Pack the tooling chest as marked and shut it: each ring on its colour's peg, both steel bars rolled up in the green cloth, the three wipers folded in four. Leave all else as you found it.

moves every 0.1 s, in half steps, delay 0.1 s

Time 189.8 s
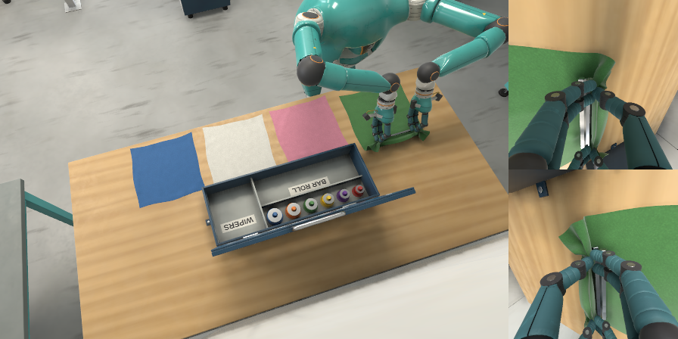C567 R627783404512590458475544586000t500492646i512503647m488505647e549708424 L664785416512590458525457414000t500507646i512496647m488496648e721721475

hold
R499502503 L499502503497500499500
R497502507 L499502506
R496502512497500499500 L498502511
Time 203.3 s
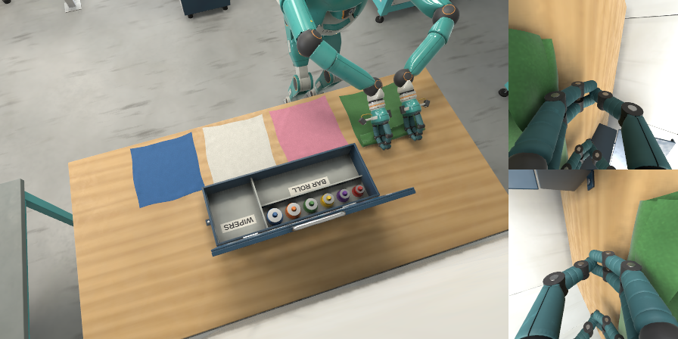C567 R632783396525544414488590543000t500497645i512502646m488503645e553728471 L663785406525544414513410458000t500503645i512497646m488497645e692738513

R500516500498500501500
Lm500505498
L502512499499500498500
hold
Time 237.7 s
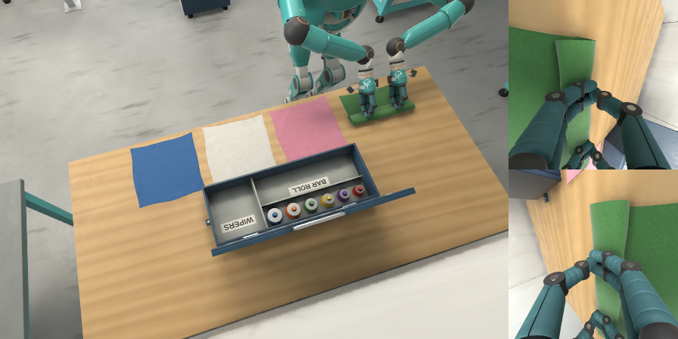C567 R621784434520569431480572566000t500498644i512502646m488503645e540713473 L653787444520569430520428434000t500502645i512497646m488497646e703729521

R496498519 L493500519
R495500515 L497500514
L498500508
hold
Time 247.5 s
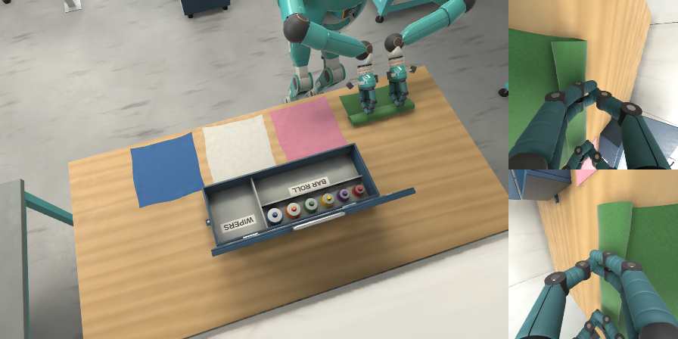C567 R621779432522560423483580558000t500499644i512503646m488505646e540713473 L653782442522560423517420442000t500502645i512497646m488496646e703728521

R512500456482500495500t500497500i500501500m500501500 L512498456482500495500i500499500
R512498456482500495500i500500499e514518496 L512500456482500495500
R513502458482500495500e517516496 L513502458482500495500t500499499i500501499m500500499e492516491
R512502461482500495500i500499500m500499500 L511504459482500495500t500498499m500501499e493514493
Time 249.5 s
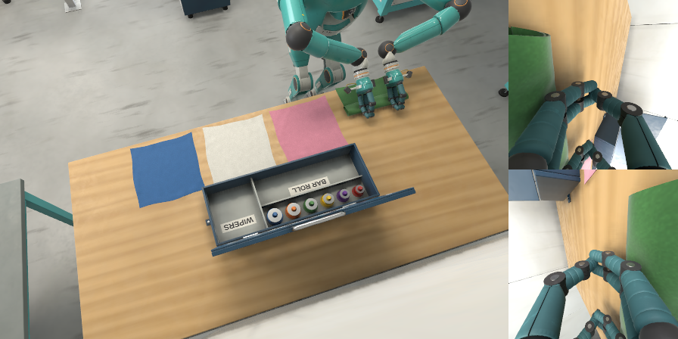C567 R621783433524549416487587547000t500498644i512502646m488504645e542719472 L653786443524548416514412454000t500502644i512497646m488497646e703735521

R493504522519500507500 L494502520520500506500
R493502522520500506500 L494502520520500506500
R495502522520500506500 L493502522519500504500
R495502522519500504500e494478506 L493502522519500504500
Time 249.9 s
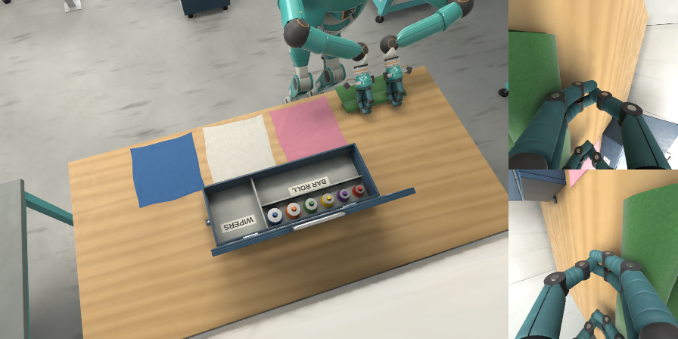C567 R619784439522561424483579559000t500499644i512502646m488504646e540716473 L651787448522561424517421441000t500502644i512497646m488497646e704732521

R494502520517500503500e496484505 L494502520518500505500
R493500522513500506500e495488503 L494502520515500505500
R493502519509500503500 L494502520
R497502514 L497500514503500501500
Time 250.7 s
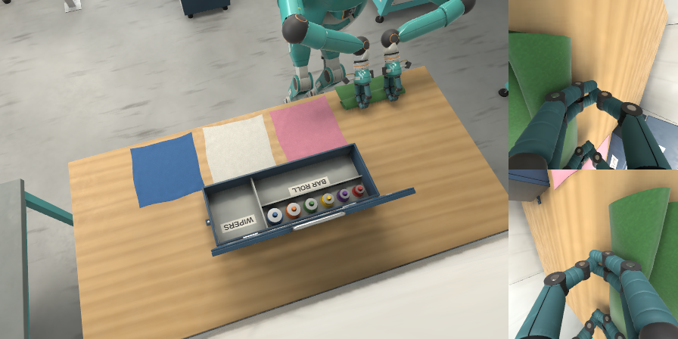C567 R618785444520570431481572567000t500499644i512502646m488504645e539713473 L649787454520570431519428433000t500502644i512497646m488497646e705730522

hold
hold
hold
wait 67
R503488498501500502500 L498488497501500502500
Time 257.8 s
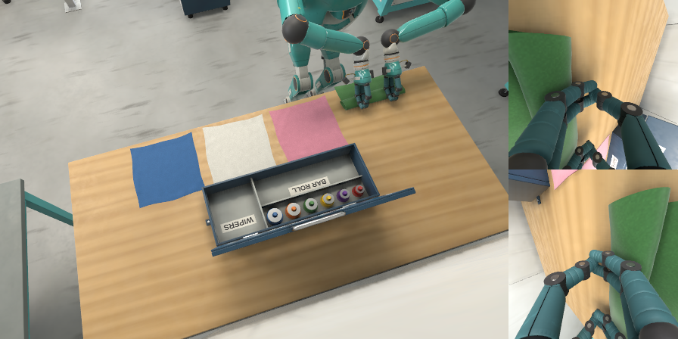C567 R618785444520570431481572567000t500499644i512502646m488504645e539713473 L649787454520570431519428433000t500502644i512497646m488497646e705730522

R504474495503500501500 L496474493503500501500
R506466494503500501500 L496466491503500501500e494472499
R504468495504500502500 L495468492504500499500
R502480496503500501500 L498480497503500501500
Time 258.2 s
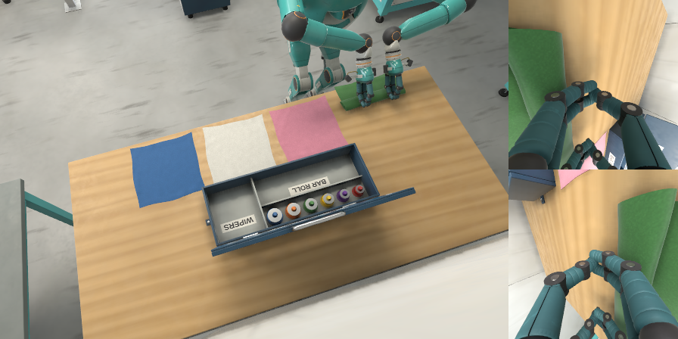C567 R619779444519572433479570569000t500499644i512503646m488504645e538710475 L649782453520572433520430431000t500502644i512497646m488497646e703725522

hold
Rt500499500i500499499m500500501 Lt500499499i500502499m500501499
Rt500498501i500501500m500501501 Lt500502500i500499500m500499500
hold
Rt500499500 Lt500500499i500501499
Lt500499499m500501500
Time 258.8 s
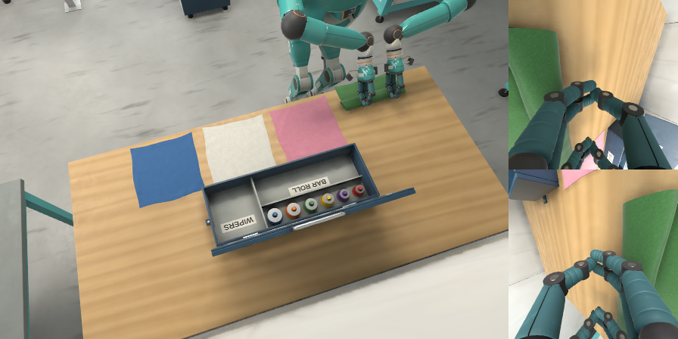C567 R619778443520572433480569569000t500497644i512504647m488505646e538709475 L648781453519572433520430431000t500504644i512496646m488495646e704725522

hold
R501498502503500501500t500495501i500503500m500504500 L500498500503500501500t500503501i500497501m500497501
R499498503506500501500t500479503i500519502m500518502e502490503 L498496501506500501500t500520503i500480503m500481503
R499494503509500503500t500465503i500532502m500529502 L499494503509500503500t500532503i500462502m500470502
R499494506515502505500t500464501i500536501m500532501 L499494506515500505500t500540500i500460500m500466501
R497494507518502505500t500471498m500525499 L500492507518500505500m500475499
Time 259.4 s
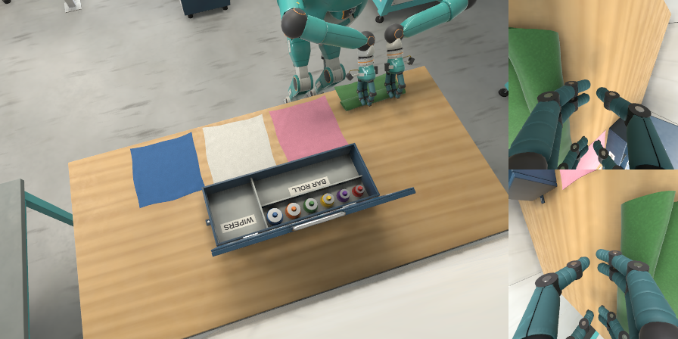C567 R619777444518576437479565573033t500473647i512524649m488524649e538707475 L648780453518576437521435427033t500526647i512474649m488477649e703723523

R497492507518500505500i500518498m500518498 L498490508518500505500m500482498
R497490507518500505500 L498490508518500505500m500490498
R498492508518500505500t500498500 L497492507518500505500
R498492508518500505500i500502499 L497492507519500504500
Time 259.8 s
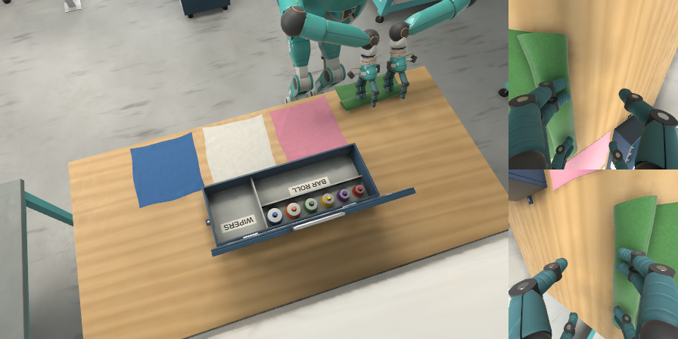C567 R618776446515584448477554581077t500452645i512546647m488546647e537706476 L648778455515584448524446419077t500548645i512453647m488455647e703721523

R498494508518500505500 L498492508519500504500
R498494508518500505500 L498494508518500505500
R498496508518500505500 L498496508518500505500
R498498508518500505500e506496501 L498498508518500505500
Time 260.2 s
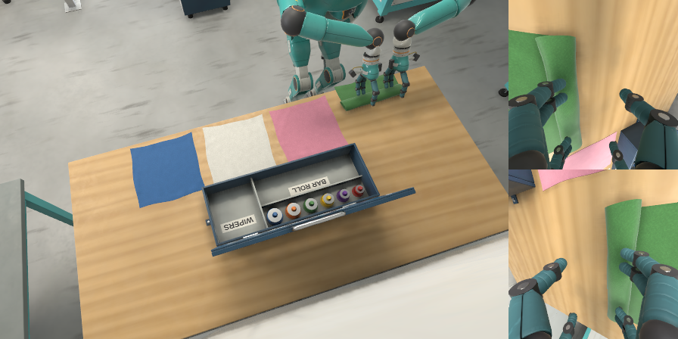C567 R617775448511591460475542587078t500452646i512547647m488547647e538706476 L647777457511591460525458413078t500548645i512453647m488453646e702720522

R498500508518500505500 L498498508518500505500
R497498507518500505500 L497498509518500505500
R496500508518500505500 L497500509518500505500
R497502509518500505500 L498502508518500505500
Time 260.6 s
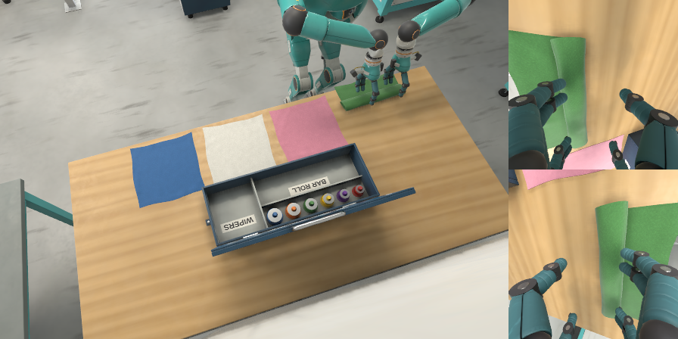C567 R617775450508595471473530591078t500452646i512547647m488547647e539706476 L647776459508595471526470408078t500548645i512453647m488453646e701720521

R498504508518502505500 L498504508519500504500
R498504508518502505500 L497504509519500504500
R497504509518500505500 L498504511518500505500
R497504509518500505500 L497504509518500505500
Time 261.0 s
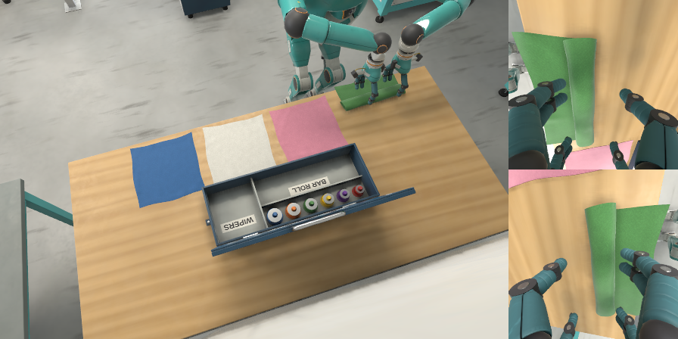C567 R616775452504599484473517595078t500452646i512547647m488547647e541708475 L646777461505599484527484405078t500548645i512453647m488453646e699721520

R499504510518500505500 L497504509518500505500
R498504508517500503500 L498504508515500505500
R499502506513500501500 L500504507511500502500
R498502504508500502500 L498502504508500502500
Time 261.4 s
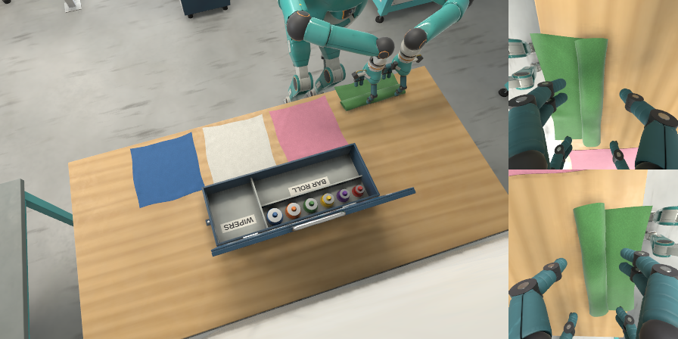C567 R616776455501600498472502596078t500452646i512547647m488547647e543711474 L645778464500600497528497404078t500548645i512453647m488453646e697723518

hold
R500500500
hold
hold
R501524494 L502524496
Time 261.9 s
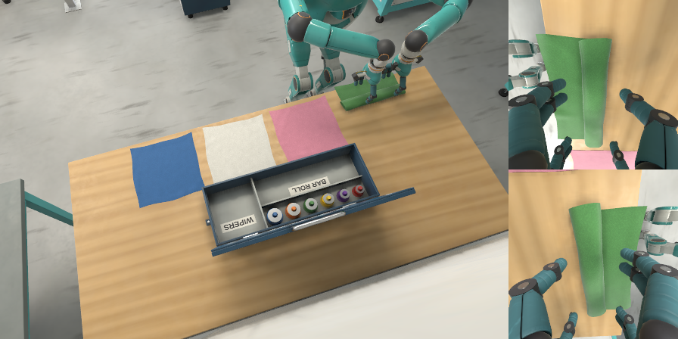C567 R615776455500600500472500596078t500452646i512547647m488547647e543711474 L645778464500600500528500404078t500548645i512453647m488453646e697723518

R502548489 L503548493
R502560492 L503560493
R502552496 L499552496e501518497
R500532500e502506499 L499532498
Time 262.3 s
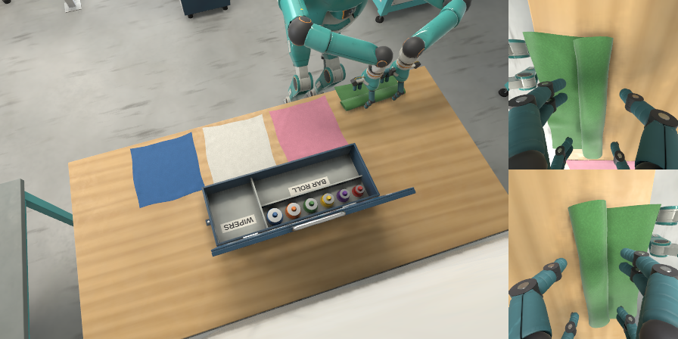C567 R616786453500600501472499596078t500452646i512547647m488547647e545717472 L645788463500600500528500404078t500548645i512453647m488453646e697728517

Re503498501
hold
hold
hold
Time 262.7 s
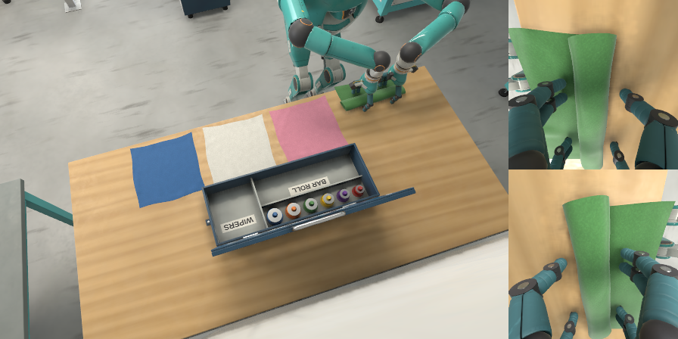C567 R616788454500600500472500596078t500452646i512547647m488547647e545716472 L645790463500600500528500404078t500548645i512453647m488453646e697728517

hold
Rt500509500i500491500m500492500 Lt500491500i500508499m500509500
Rt500512500i500488500m500488500 Lt500487500i500511499m500512500
Ri500488500m500488500 Lt500488500i500512500m500512500
Rt500511500i500488500m500488500 Lt500488500i500512500m500512500
Rt500512500i500488500m500488500 Lt500489500i500512500m500512500
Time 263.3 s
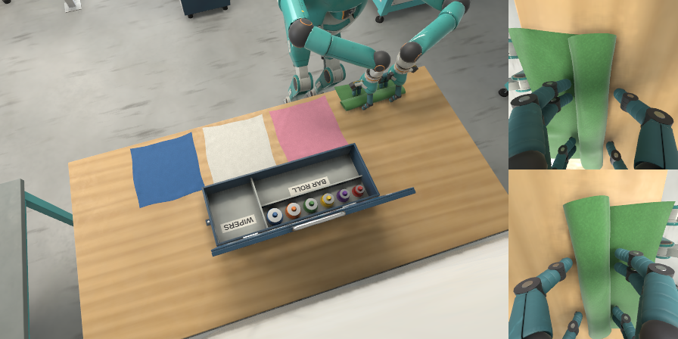C567 R616788454500600500472500596058t500462646i512537647m488537647e545716472 L645790463500600500528500404058t500538645i512462646m488463646e697728517

Rt500512500i500488500m500488500 Lt500489500i500512500m500512500
Rt500503499i500498499m500498499 Lt500499500i500501500m500501500
Rt500507498i500495499m500494499 Lt500494499i500504499m500505499
Rt500511497i500492498m500491498 Lt500490497i500507498m500508498
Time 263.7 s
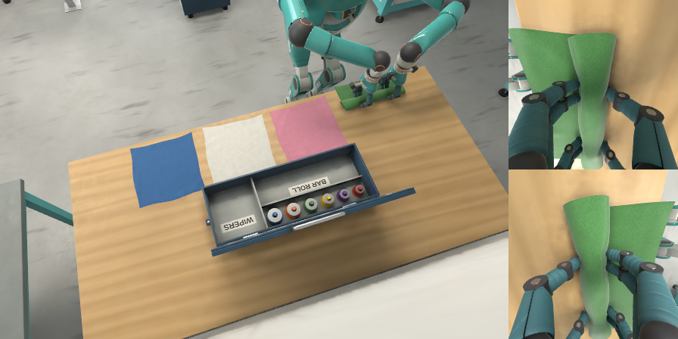C567 R616788454500600500472500596036t500473646i512526646m488526646e545716472 L645790463500600500528500404038t500528645i512473647m488473647e697728517

Rt500513497i500490498m500490498 Lt500487497i500510498m500510498
hold
hold
Li500508499m500508499
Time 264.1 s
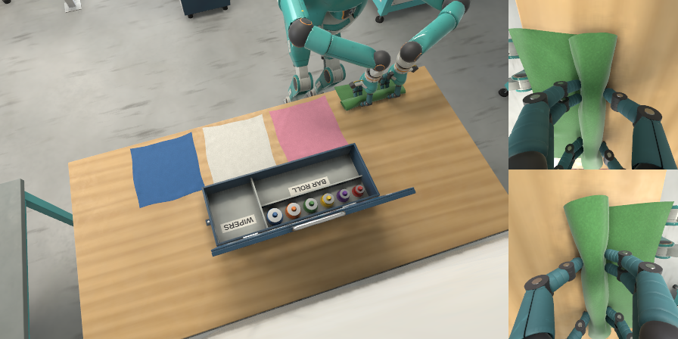C567 R616788454500600500472500596030t500477645i512524646m488524646e545716473 L645790463500600500528500404030t500523645i512475646m488476646e697728517

Rm500491498 Lm500508498
Lt500491497
Lm500508498
Lm500508498
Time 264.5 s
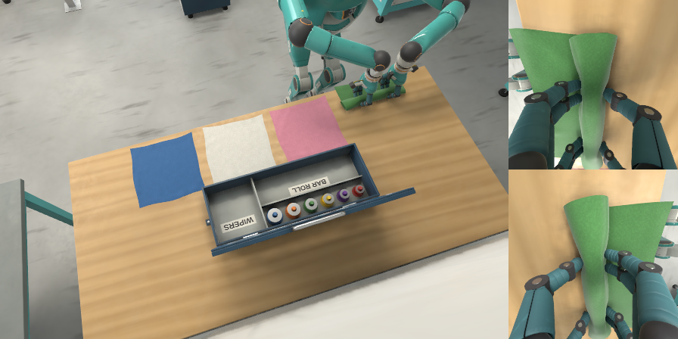C567 R616788454500600500472500596030t500477645i512523646m488524646e545716473 L645790463500600500528500404029t500523645i512476646m488477646e697728517

Li500508498
hold
hold
hold
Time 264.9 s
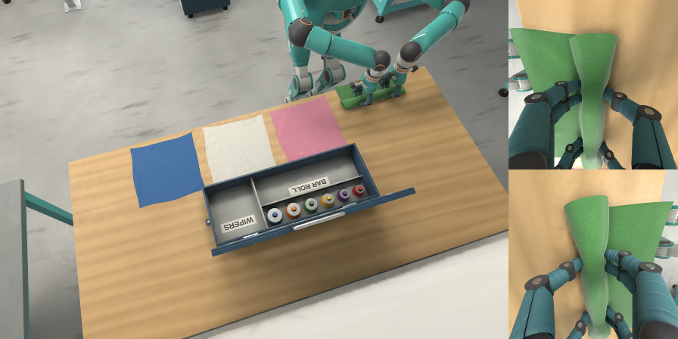C567 R616788454500600500472500596030t500477645i512523646m488524646e545716473 L645790463500600500528500404030t500523645i512476646m488477646e697728517

hold
hold
hold
hold
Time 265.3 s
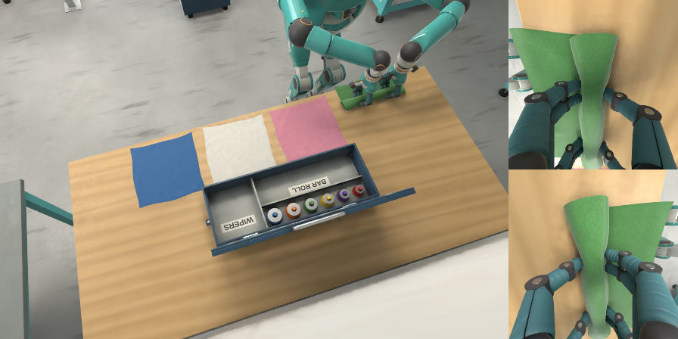C567 R616788454500600500472500596030t500477645i512523646m488524646e545716473 L645790463500600500528500404030t500523645i512476646m488477646e697728517

hold
hold
hold
hold
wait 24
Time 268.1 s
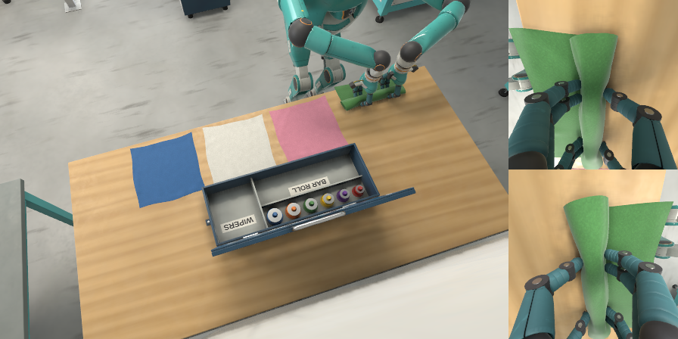C567 R616788454500600500472500596029t500477645i512523646m488524646e545716473 L645790463500600500528500404030t500523645i512476646m488477646e697728517

hold
hold
hold
hold
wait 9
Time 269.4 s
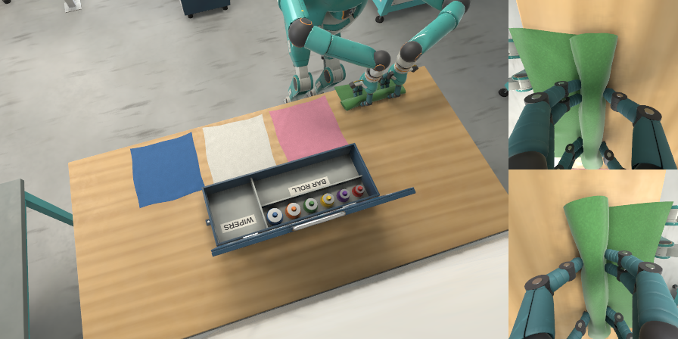C567 R616788454500600500472500596029t500477645i512523646m488524646e545716473 L645790463500600500528500404030t500523645i512476646m488477646e697728517

hold
hold
hold
hold
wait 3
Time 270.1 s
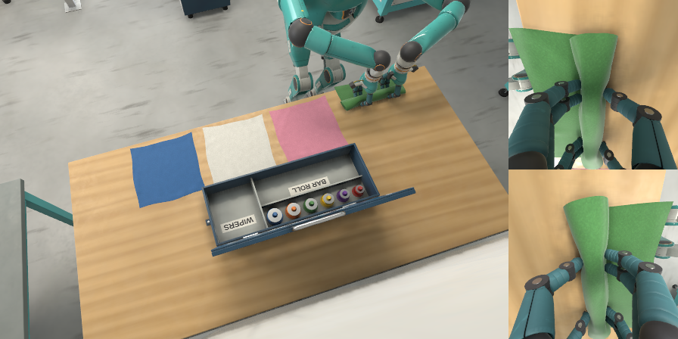C567 R616788454500600500472500596029t500477645i512523646m488524646e545716473 L645790463500600500528500404030t500523645i512476646m488477646e697728517

hold
hold
hold
hold
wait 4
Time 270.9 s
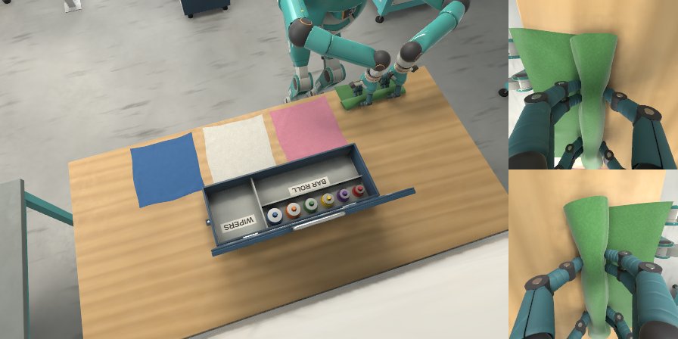C567 R616788454500600500472500596029t500477645i512523646m488524646e545716473 L645790463500600500528500404029t500523645i512476646m488477646e697728517

hold
hold
hold
hold
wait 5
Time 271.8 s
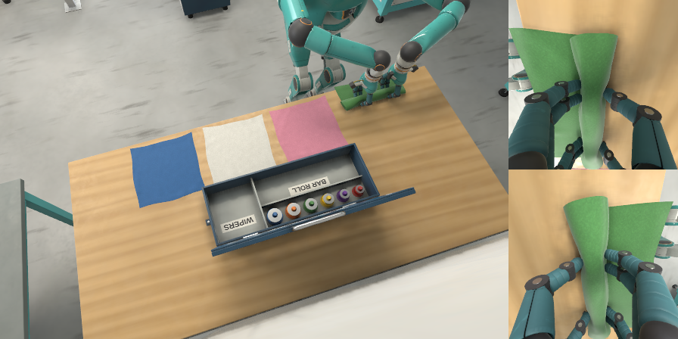C567 R616788454500600500472500596029t500477645i512523646m488524646e545716473 L645790463500600500528500404029t500523645i512476646m488477646e697728517

hold
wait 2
Lt500495499i500504499m500505499
Lt500496499m500504499
hold
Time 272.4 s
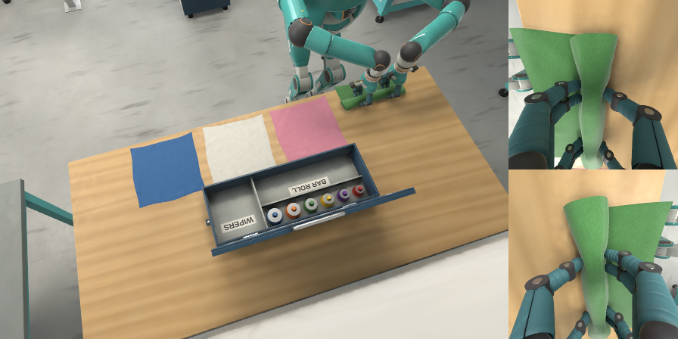C567 R616788454500600500472500596029t500477645i512523646m488524646e545716473 L645790463500600500528500404030t500523645i512476646m488477646e697728517

Lt500494499i500505499m500505499
Lm500506499
Lt500493498i500506499
Lt500492498i500507499m500507499
Lt500491497i500508498m500508498
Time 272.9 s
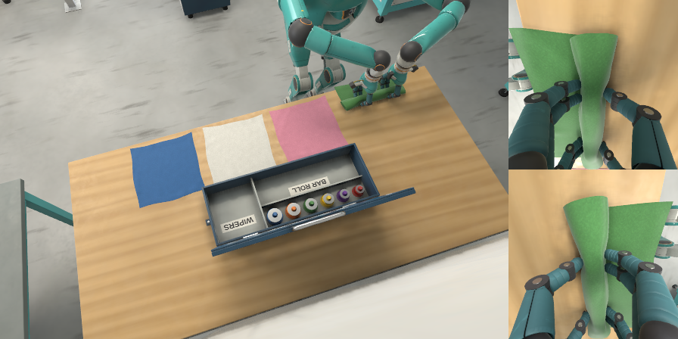C567 R616788454500600500472500596029t500477645i512523646m488524646e545716473 L645790463500600500528500404030t500523645i512476646m488476646e697728517

Lt500490497i500509498m500509498
hold
hold
Ri500493499 Lt500492497i500507498m500507498
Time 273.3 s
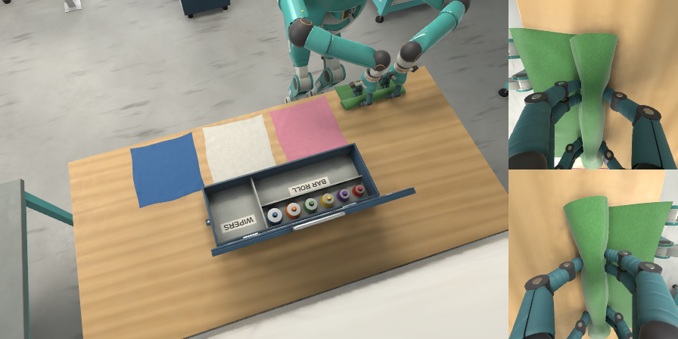C567 R616788454500600500472500596029t500477645i512523646m488524646e545716473 L645790463500600500528500404029t500523645i512476646m488477646e697728517

Lt500496499i500504499m500504499
hold
Ri500492498 Lt500495499i500505499m500505499
Lt500494499m500506499
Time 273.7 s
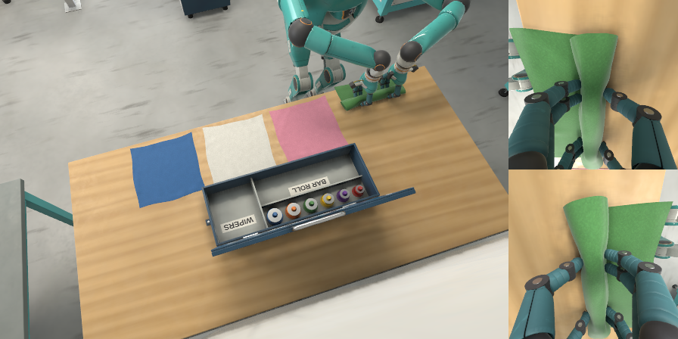C567 R616788454500600500472500596029t500477645i512523646m488524646e545716473 L645790463500600500528500404030t500523645i512476646m488476646e697728517

Lt500493498i500506499
Lt500492498i500507499m500507499
Lt500491497i500508498m500508498
Lt500490497m500509498
Li500509498
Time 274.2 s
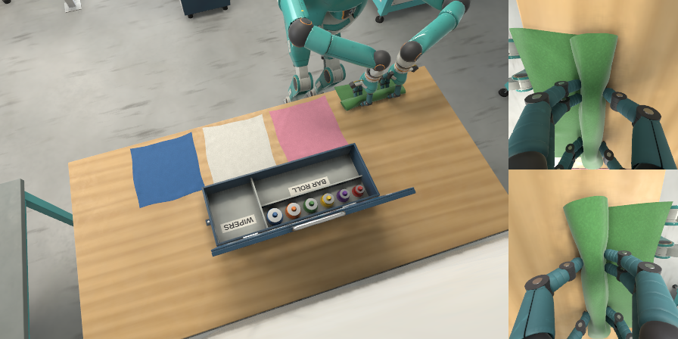C567 R616788454500600500472500596029t500477645i512523646m488524646e545716473 L645790463500600500528500404030t500523645i512476647m488477646e697728517

Li500508498
Lt500494499i500506499m500506499
Lt500495499i500504499m500504499
Lm500505499
Lt500494498i500506499
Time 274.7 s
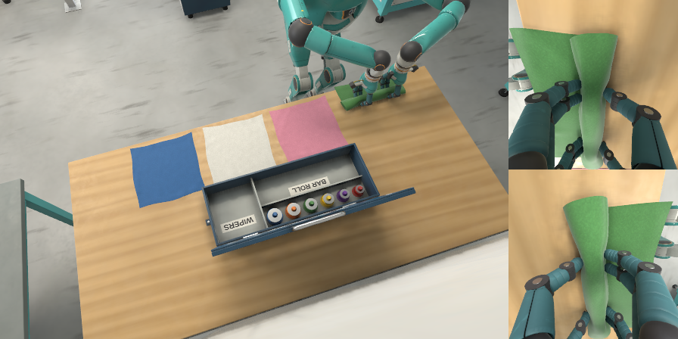C567 R616788454500600500472500596029t500477645i512523646m488523646e545716473 L645789463500600500528500404030t500523645i512476647m488477647e697728517

Lt500493498m500507499
Lt500492497i500507498m500507498
Lt500491497i500508498m500508498
hold
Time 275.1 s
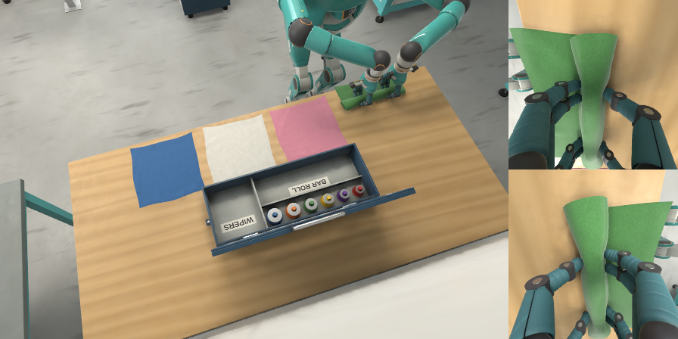C567 R616788454500600500472500596029t500477645i512523646m488523646e545716473 L645789463500600500528500404030t500523645i512476647m488477647e697728517

Lm500508498
Lt500493498i500506498m500506498
Lt500495499i500505499m500505499
hold
Lt500494499m500506499
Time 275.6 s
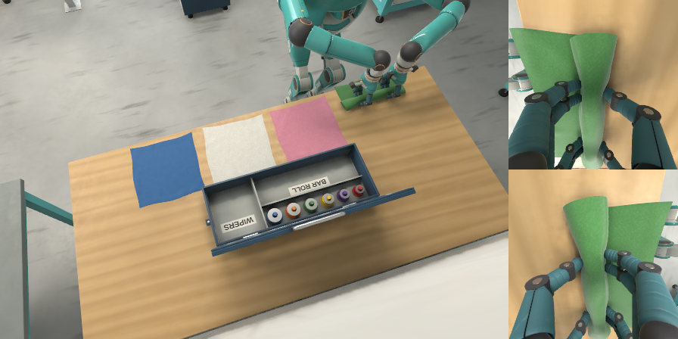C567 R616788454500600500472500596029t500477645i512523646m488523646e545716473 L645790463500600500528500404030t500523645i512476646m488476646e697728517

Rt500510497 Lt500493498i500506499
Lt500492497i500507498m500507498
Lt500491497i500508498m500508498
R503504493 L501504494t500491497m500509498
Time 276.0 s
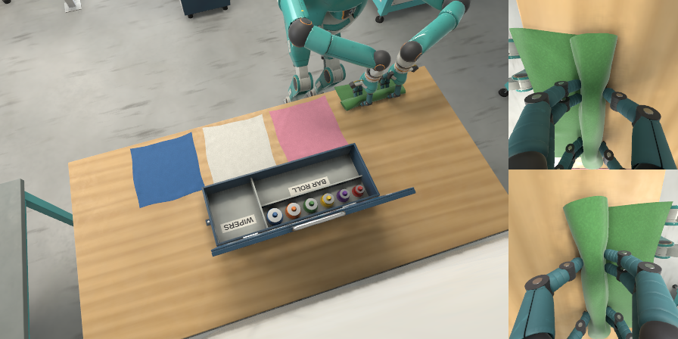C567 R616788454500600500472500596029t500477645i512523646m488523646e545716473 L645790463500600500528500404030t500523645i512476646m488476646e697728517

R505502485498500501500 L504502488t500490497i500509498
R507500474497500499500t500505499i500496500m500495499 L508500476497500499500t500492497i500508498m500508498
R509500466496500498500t500503499m500496499 L510498465t500492498i500507498m500507498
R511500462494500499500t500504499m500495499 L512500461496500498500t500495499i500505499m500505499
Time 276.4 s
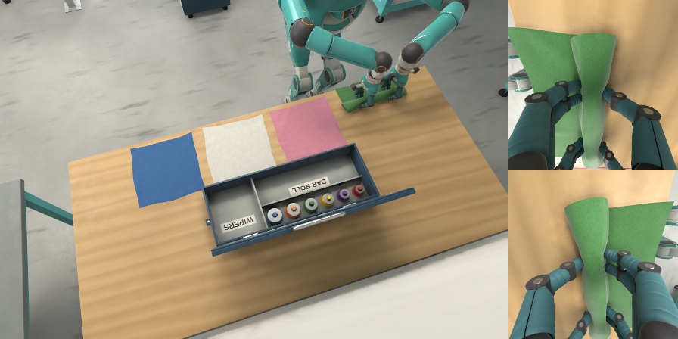C567 R617787450500600499472501596028t500478645i512523646m488523646e546716472 L646789460500600499528499404028t500522645i512477646m488477646e696728516

R511500459494500499500t500505499i500495499 L512500461494500499500t500495499i500505499m500505499
R511502459494500499500t500506499m500494499 L511502462494500499500t500494499i500506499m500506499
R512502461494500499500t500507498i500494498m500493498 L511502459494500499500t500493498m500507499
R510502460494500499500 L511502459493500497500t500494498m500506499
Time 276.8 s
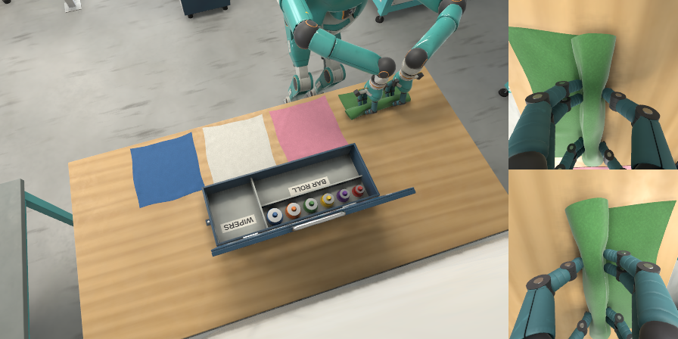C567 R620787441501600495472505596026t500479645i512522646m488523646e551719472 L649789450501600496528495404026t500521645i512477646m488478646e692729513

R511502459494500499500t500506499m500494499 L511502459t500495499i500505499m500505499
R511500459494500499500t500504499i500496499m500496499 L511502462494500499500t500497499i500504499m500504499
R511500459494500499500 L511502462494500499500t500498500i500503500m500503500
R511500462494500499500t500503499i500497500m500496500 L512502461494500499500t500499500i500502500m500502500
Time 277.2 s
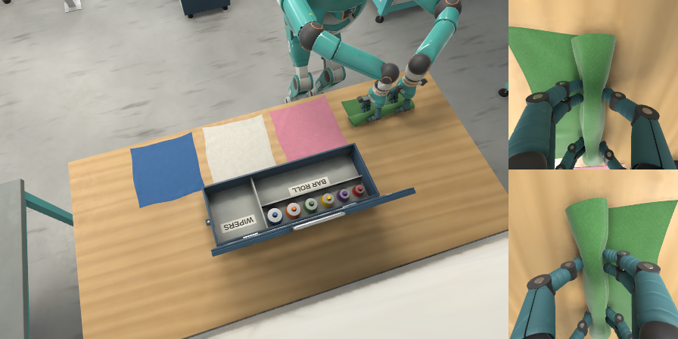C567 R622787432502600492473508596026t500479645i512521646m488522646e556721473 L651789442502600492527492404026t500521645i512478646m488478646e687730511

R511502462494500499500t500502499i500498500m500497500 L511502459496500498500
R510502465496500498500t500501500i500499500 L509502466496500498500
R508502473496500498500m500498500 L507502474496500498500
R505500485t500501500 L506502484t500499500i500502500
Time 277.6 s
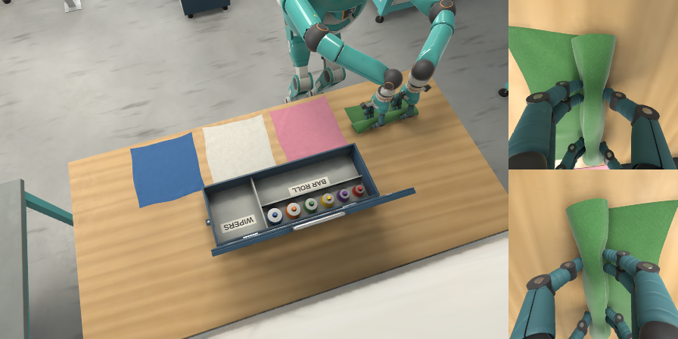C567 R624787425503599490473511596026t500478645i512522646m488522647e560723473 L653789435503599490527489404027t500522646i512477647m488478647e683730509

R503502493t500501500 L503502493497500499500m500501500
R501502497
hold
hold
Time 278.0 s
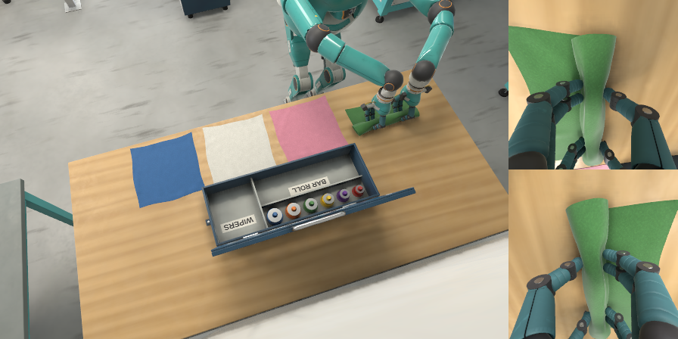C567 R624787424503599489473512595027t500478646i512522646m488522647e561724473 L654789434503599488527488405028t500522646i512477647m488478647e682730509

R501498497t500499500i500501500m500499500 L501498497t500500499i500500499m500500499
R501492497t500495500i500505500m500504500 L501492497t500505500i500496500m500496500
R500486500497500499500t500491500i500509500m500508500 L500486500497500499500t500509500i500492500m500491500
R500480500t500490500i500509500m500509500 L498478501t500510500i500491500m500490500
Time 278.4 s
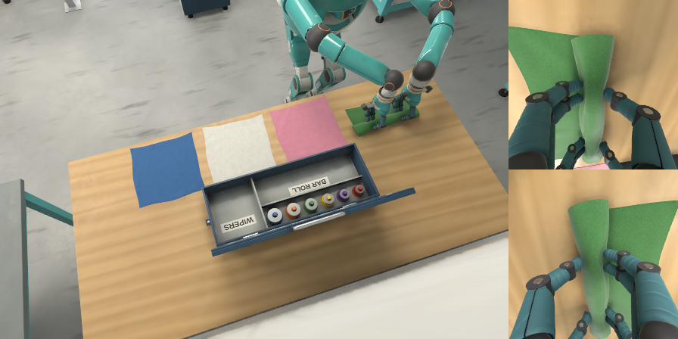C567 R625785424504599488473513595034t500474646i512525646m488525647e561723473 L654787434504599488527487405034t500526646i512475647m488475647e682730509

R500476500497500499500i500507500 L500474500497500499500
R501474502497500499500 L500474500497500499500
R500478500497500499500 L500478500497500499500
R500482500497500499500 L498484501
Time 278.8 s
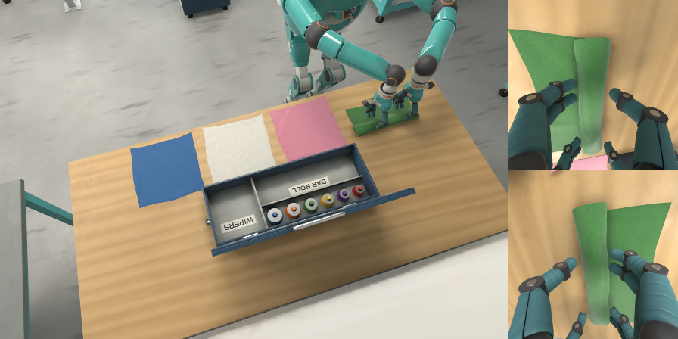C567 R625780424504599486473515595047t500467646i512532646m488531647e560720474 L654782434504599485527485405048t500533645i512468647m488468646e683727510

R500490500 L500490500
hold
hold
hold
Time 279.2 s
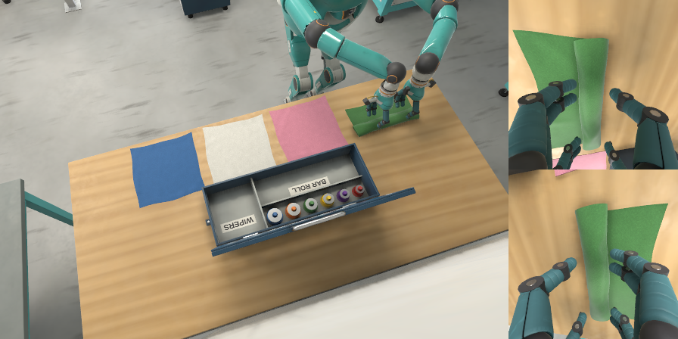C567 R624779424504599485473516595048t500467646i512532646m488531647e560719474 L654780434504599485527485405048t500533645i512468647m488468646e683726510

Rt500501500i500499500m500499500 L500500500497500499500t500499500i500501500m500501500
R501498497493500497500t500505500i500495500m500494500 L501498497493500497500t500495500i500505500m500505500
R501494494486500497500 L503496493488500496500
R501490490480500494500t500506500i500495500m500494500 L502492489478500495500t500495500i500505500m500505500
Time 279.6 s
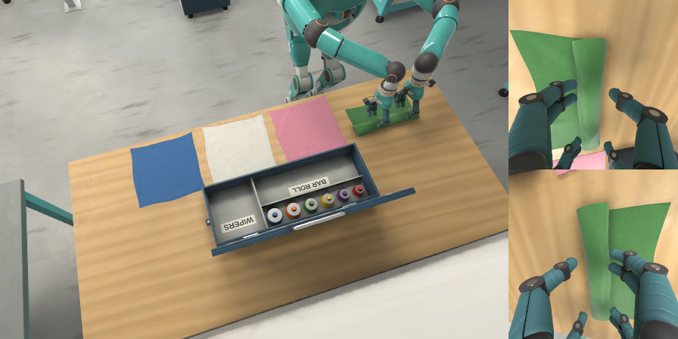C567 R625778423505598482473519594043t500469646i512530646m488529647e559719474 L654780433505598482527481405044t500531646i512470647m488470647e684726510

R504488488473498492500t500506500i500495500m500494500 L503490486471500493500t500495500i500505500m500505500
R504488488470498491500t500506500i500495500m500494500 L505490485470500491500t500495500i500505500m500505500
R504490488470500491500t500506500i500495500m500494500e473476503 L505490485470500491500t500495500i500505500m500505500
R503494486470500491500t500506500i500495500m500494500e479476504 L505494485468500492500t500495500i500505500m500505500
